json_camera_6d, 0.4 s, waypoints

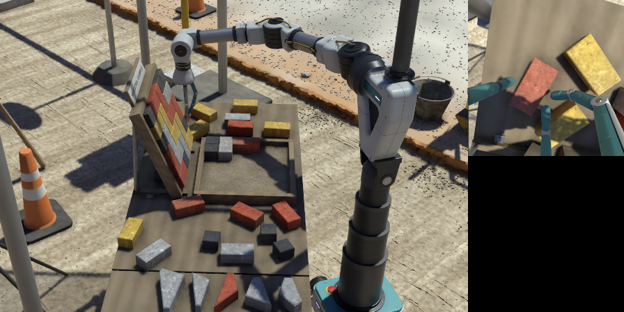R -194 -170 2622, 0 82 58, 95 18 -25, 51, tips 0 -65 200, 14 7 200, -13 7 200. Base. Camera 2288, 0 -82 -58
{"arm": {"position": [-0.194, -0.170, 2.622], "rotation": [0.304, -0.549, 0.779, 0.953, 0.178, -0.247], "gripper": 0.051, "thumb": [0.000, -0.065, 0.200], "index": [0.014, 0.007, 0.200], "middle": [-0.013, 0.007, 0.200]}, "base": [0.000, 0.000, 0.000]}

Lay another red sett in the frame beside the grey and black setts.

{"arm": {"position": [-0.194, -0.141, 2.643], "rotation": [0.301, -0.548, 0.781, 0.954, 0.176, -0.244], "gripper": 0.050, "thumb": [0.000, -0.065, 0.200], "index": [0.013, 0.008, 0.200], "middle": [-0.013, 0.008, 0.198]}, "base": [0.000, -0.001, 0.001]}
